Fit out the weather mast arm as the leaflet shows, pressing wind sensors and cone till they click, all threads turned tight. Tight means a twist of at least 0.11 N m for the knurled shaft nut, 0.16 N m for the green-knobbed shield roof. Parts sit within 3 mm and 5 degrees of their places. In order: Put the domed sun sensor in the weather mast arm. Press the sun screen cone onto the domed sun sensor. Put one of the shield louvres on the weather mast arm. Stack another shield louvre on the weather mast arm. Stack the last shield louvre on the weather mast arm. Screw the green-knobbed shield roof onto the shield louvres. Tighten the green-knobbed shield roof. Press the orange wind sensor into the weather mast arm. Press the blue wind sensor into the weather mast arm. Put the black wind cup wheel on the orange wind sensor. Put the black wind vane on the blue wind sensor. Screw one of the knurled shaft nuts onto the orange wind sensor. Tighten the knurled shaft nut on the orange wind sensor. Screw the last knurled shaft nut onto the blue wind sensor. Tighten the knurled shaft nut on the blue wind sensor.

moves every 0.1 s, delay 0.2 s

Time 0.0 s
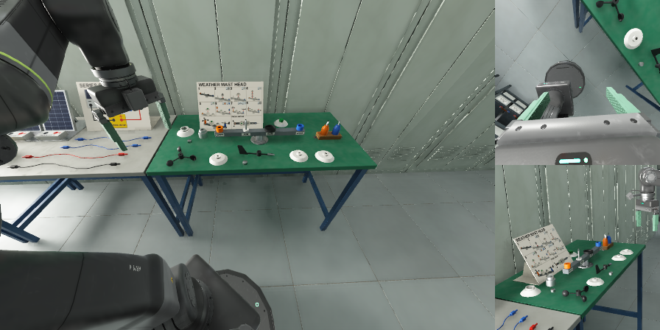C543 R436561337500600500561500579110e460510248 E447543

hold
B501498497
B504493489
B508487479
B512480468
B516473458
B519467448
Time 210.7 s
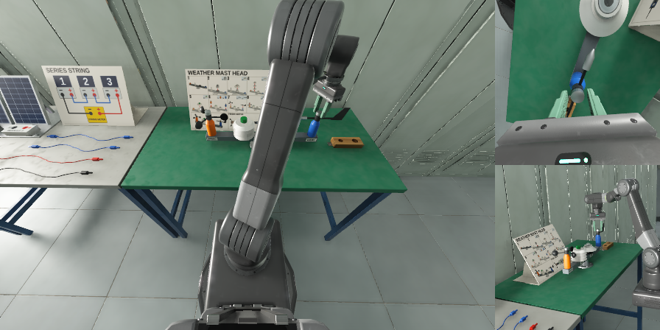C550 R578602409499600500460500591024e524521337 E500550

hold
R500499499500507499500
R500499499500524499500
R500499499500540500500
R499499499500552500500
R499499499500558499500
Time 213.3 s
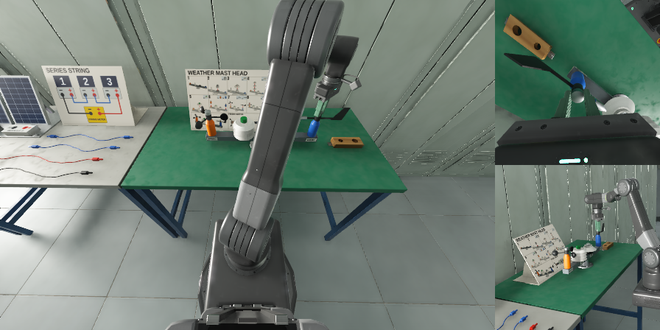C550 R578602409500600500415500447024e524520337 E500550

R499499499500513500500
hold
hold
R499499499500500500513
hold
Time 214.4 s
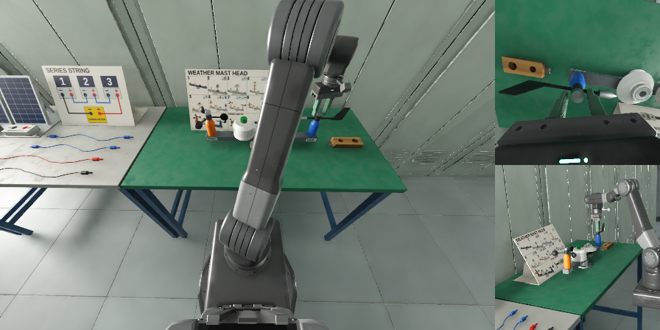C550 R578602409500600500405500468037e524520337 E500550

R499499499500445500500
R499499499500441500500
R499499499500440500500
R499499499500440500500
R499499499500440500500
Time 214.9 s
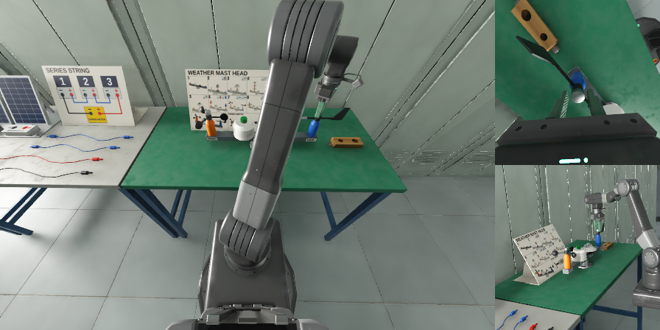C550 R578602409500600500464500407037e524521338 E500550

R499499499500440500500
R499498499500440500500
R499498499500440500500
R499499499500440500500
R499499498500440500500
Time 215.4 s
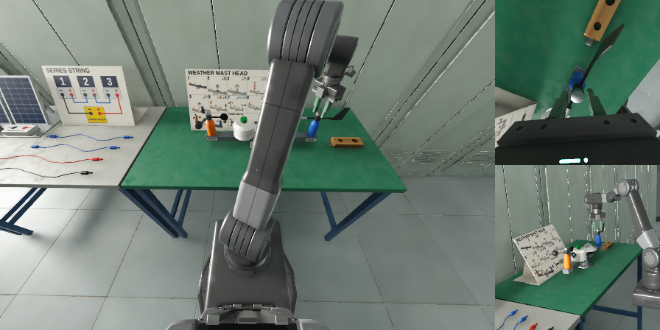C550 R578602410500600500575500434037e524521338 E500550

R499499498500441500500
R500499499500441500500
R500499499500440500500
R499499499500440500500
R499499499500440500500
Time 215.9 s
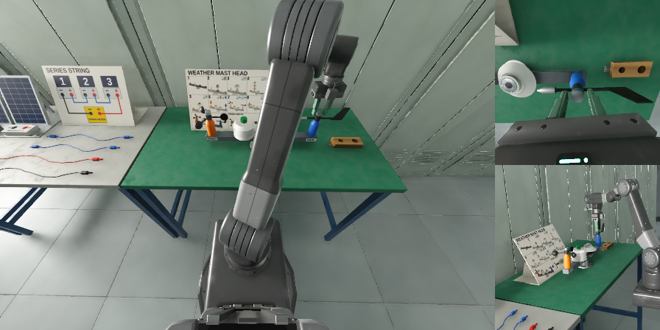C550 R578602409500600500596500527037e524521338 E500550

R499499499500440500500
R499499499501440500500
R499499499501443500500
R499499499500448500500
R499499499500457500500
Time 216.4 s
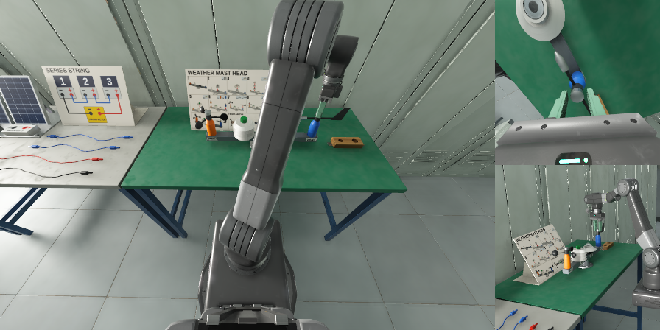C550 R578602409500600500509500600037e524520337 E500550

R499499499500467500500
R499499498500481500500
R499499499500493500500
hold
hold
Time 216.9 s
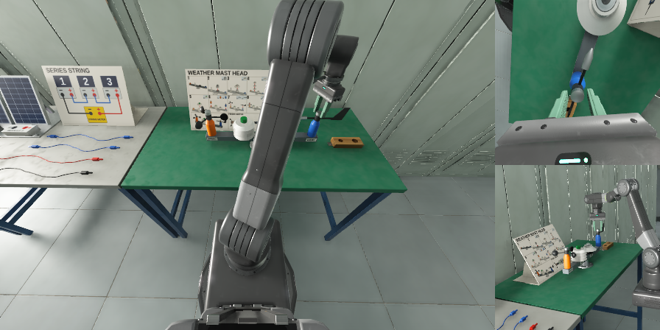C550 R578602409500600500460500592037e524521338 E500550

R499499499500500500463
hold
hold
hold
hold
hold
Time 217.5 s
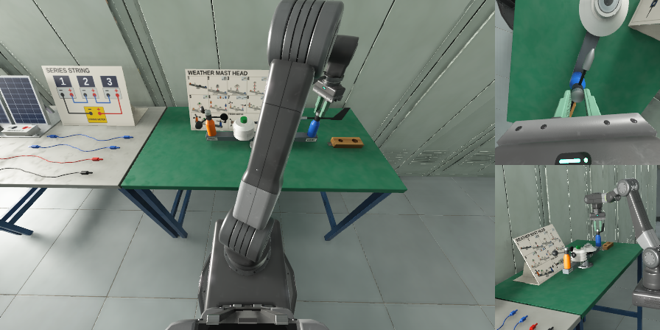C550 R578602409500600500460500592024e524521338 E500550

R499499499500501500500
R499499499500515500500
R499499499500533500500
R499499499500547500500
R499499499500555499500
R499499499500559499500
R499499499500560500500
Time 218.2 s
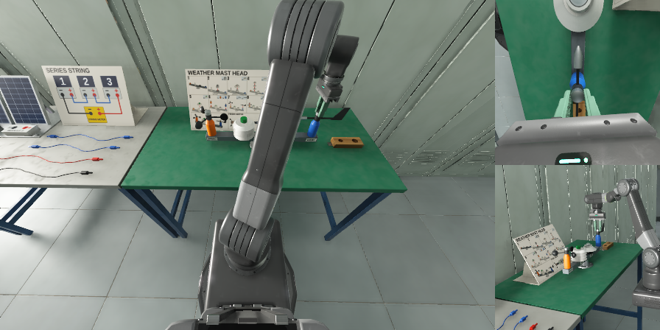C550 R578602409500600500522500598024e524520337 E500550

R499499499500560500500
R499499499500560500500
R499499499500560500500
R499499499500560500500
R499499499500560500500
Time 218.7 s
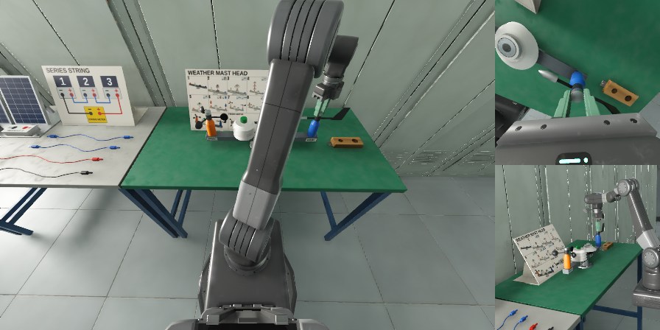C550 R578602409500600500597500524024e524520337 E500550

R499499499500560500500
R499499499500560500500
R499499499500560500500
R500499499500560500500
R500499499500560500500
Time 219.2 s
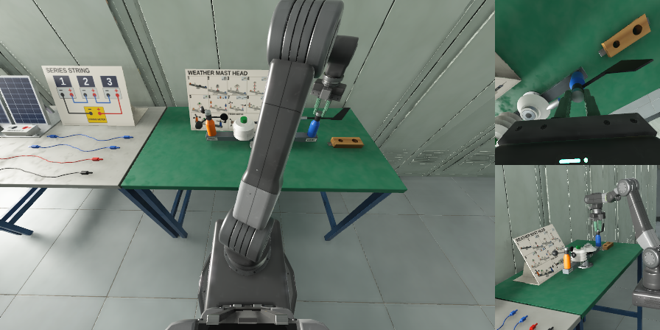C550 R578602409500600500565500424024e524520337 E500550

R500499499500560500500
R499499499500560500500
R499499499500560500500
R499499499500560500500
R500499499500557500500
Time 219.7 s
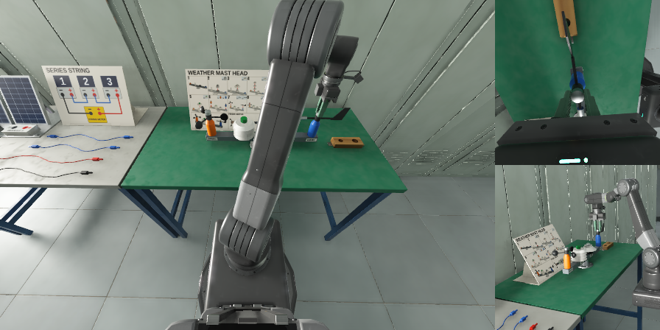C550 R578602409500600500462500408024e524520337 E500550

R500499499500553500500
R499499499500545500500
R499499499500534500500
R499499499500520500500
R499499499500508500500
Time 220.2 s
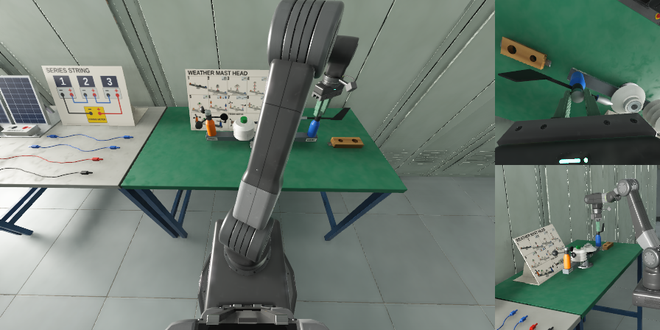C550 R578602409500600500406500465025e524521338 E500550

hold
hold
R499499499500515500500
R499499499500529500500
R500499499500532500500
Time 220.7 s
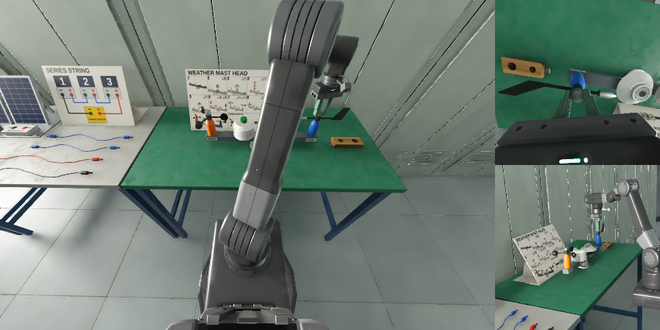C550 R578602409500600500402500478024e524521338 E500550

R500499499500527499500
R499499499500517499500
hold
hold
hold
